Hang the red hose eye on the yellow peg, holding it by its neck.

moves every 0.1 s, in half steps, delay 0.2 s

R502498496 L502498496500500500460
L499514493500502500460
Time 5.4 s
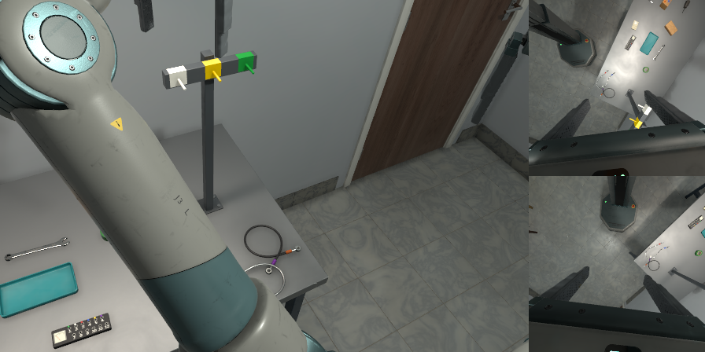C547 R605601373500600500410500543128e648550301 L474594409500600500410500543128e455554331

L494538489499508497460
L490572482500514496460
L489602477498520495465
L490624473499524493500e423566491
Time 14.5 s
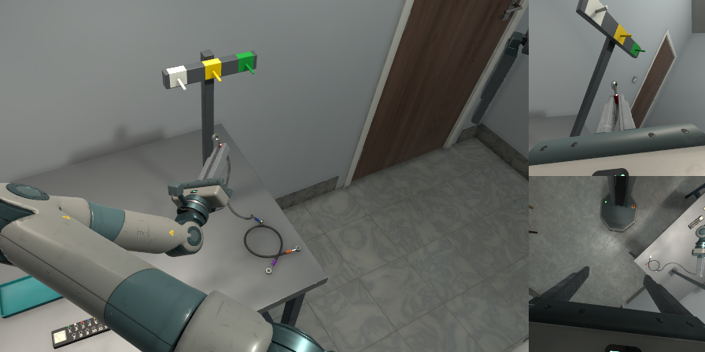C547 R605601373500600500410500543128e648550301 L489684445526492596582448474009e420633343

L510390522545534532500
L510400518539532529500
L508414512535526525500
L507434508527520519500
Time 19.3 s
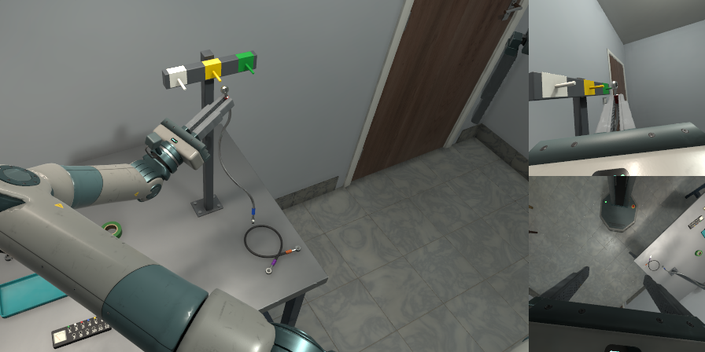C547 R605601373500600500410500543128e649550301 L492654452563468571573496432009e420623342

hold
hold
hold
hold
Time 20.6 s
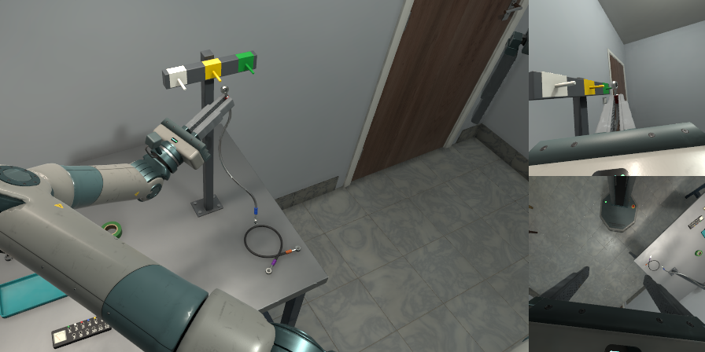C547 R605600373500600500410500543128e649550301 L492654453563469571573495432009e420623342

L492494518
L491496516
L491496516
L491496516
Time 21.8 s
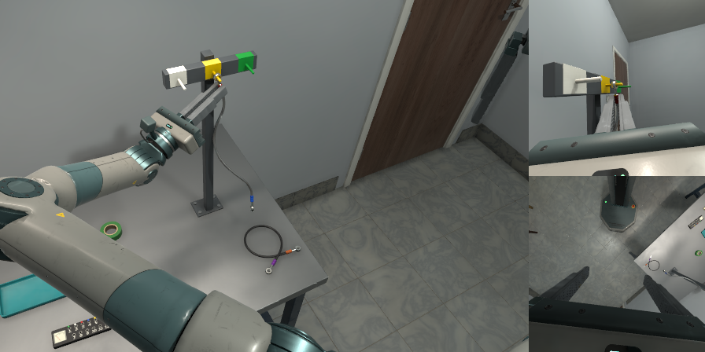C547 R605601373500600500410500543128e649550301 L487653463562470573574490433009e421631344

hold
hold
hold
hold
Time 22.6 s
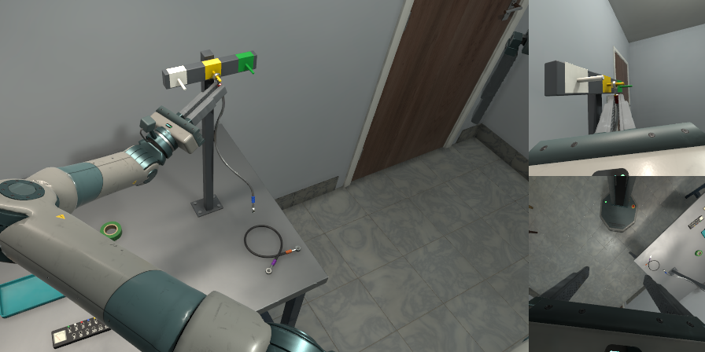C547 R605600373500600500410500543128e649550301 L487654464562470573574490433009e421632344

hold
hold
hold
hold
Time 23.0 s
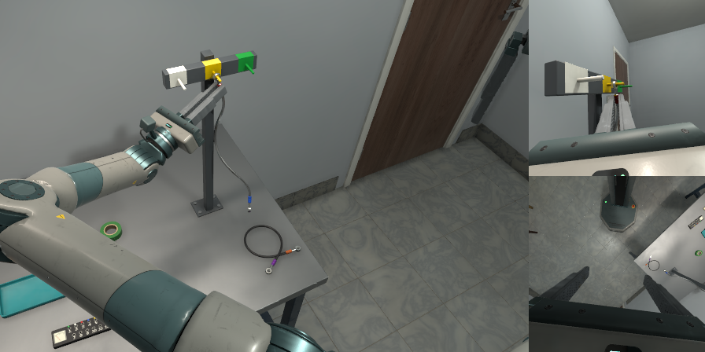C547 R605600373500600500410500543128e649550301 L487654464562470573574490433009e421632344

hold
hold
hold
hold
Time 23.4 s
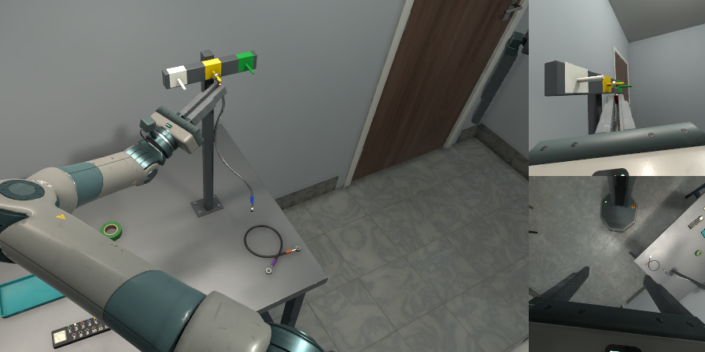C547 R605600373500600500410500543128e649550301 L487654464562470573574490433009e421632344

hold
L502498496500500500519
hold
hold
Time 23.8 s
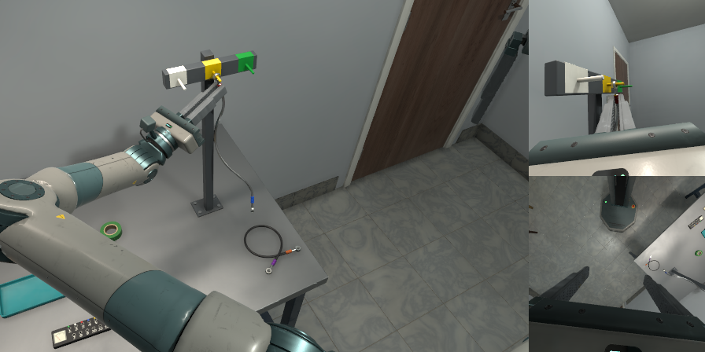C547 R605600373500600500410500543128e649550301 L487654464562470573574490433009e421632344

hold
L496496489
L487502476
L477510454500500500514
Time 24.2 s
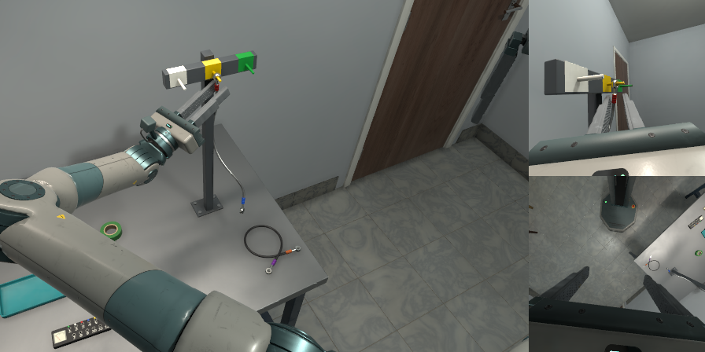C547 R605601373500600500410500543128e649550301 L487654464562470573574490433028e421632344

L469516429
L467520405500500500518
L468522388
L474518398
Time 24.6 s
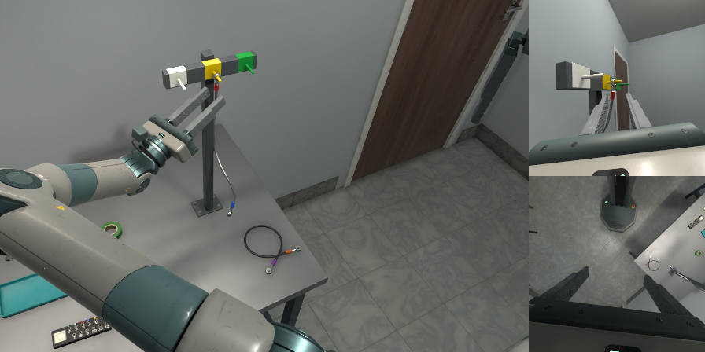C547 R605601373500600500410500543128e649550301 L483656456562470573574490433056e420626343

L485510432
L494504466
hold
hold
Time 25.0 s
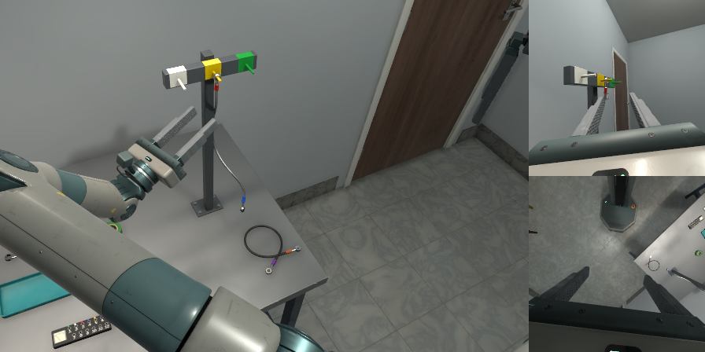C547 R605600373500600500410500543128e649550301 L479659443561471573574490434060e421614341

hold
hold
hold
L503494495
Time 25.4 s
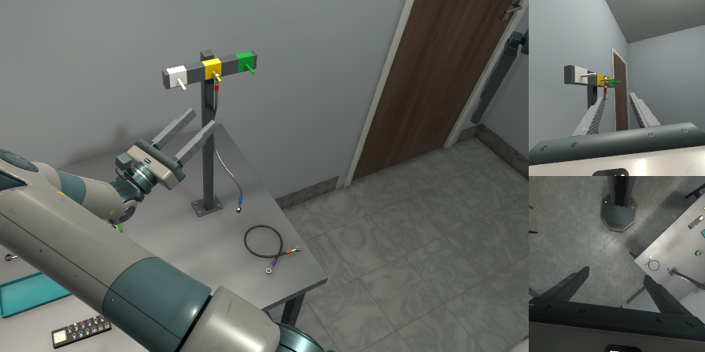C547 R605601373500600500410500543128e648550301 L478660442562470573574490433060e421613340

L503494495
L503496495
hold
hold
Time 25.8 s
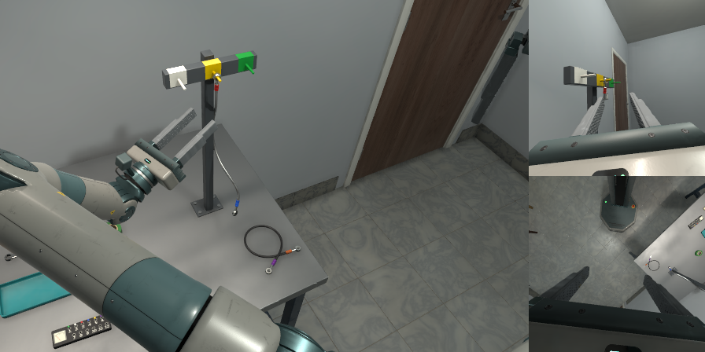C547 R605600373500600500410500543128e649550301 L479659441562470573574490433060e421613340

hold
hold
hold
hold
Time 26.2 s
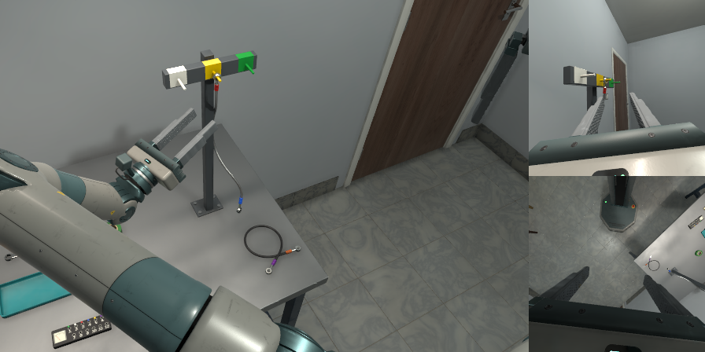C547 R605601373500600500410500543128e649550301 L479659441562470573574490433060e421613340

hold
hold
hold
hold
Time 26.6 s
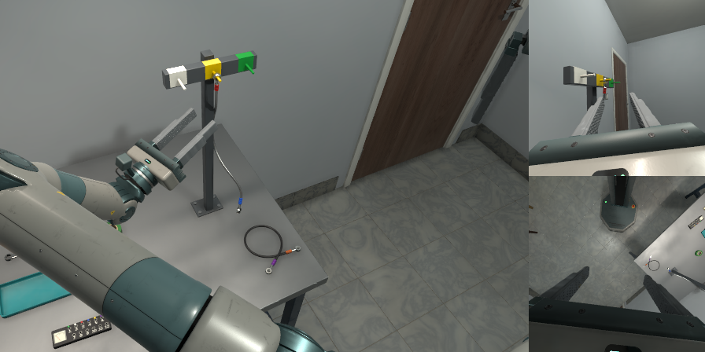C547 R605601373500600500410500543128e649550301 L479659441562470573574490433060e421613340

hold
hold
hold
hold
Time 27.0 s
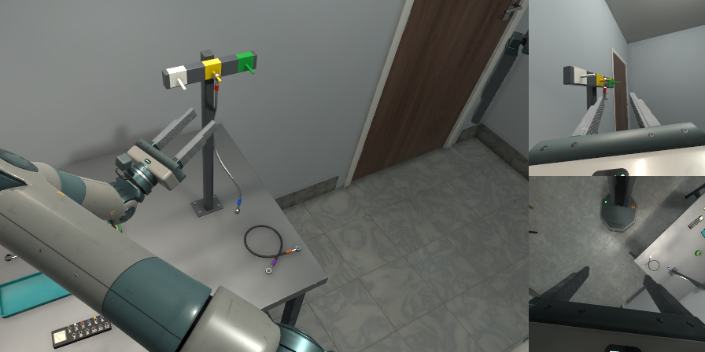C547 R605601373500600500410500543128e649550301 L479659441562470573574490433060e421613340

hold
hold
hold
hold
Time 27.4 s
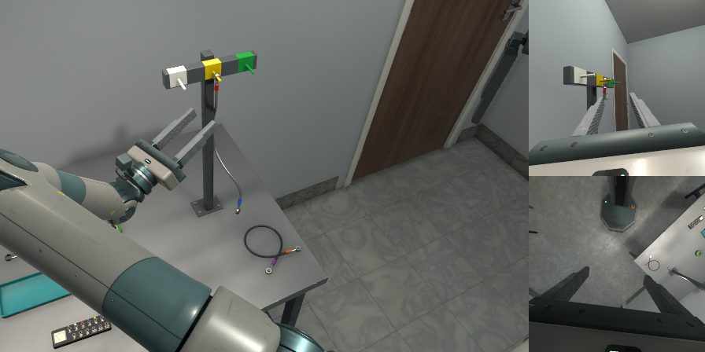C547 R605600373500600500410500543128e649550301 L479659441562470573574490433060e421613340

hold
hold
hold
hold
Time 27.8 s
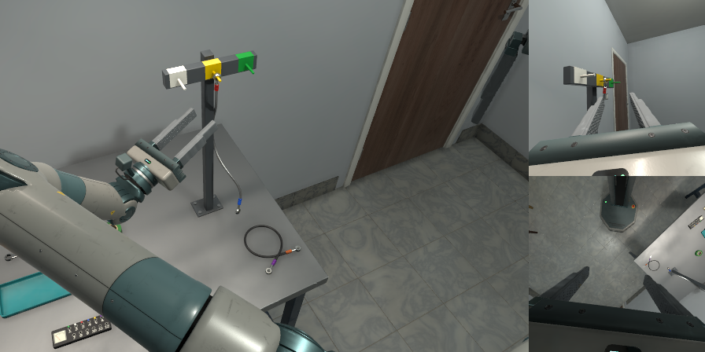C547 R605601373500600500410500543128e649550301 L479659441562470573574490433060e421613340

done
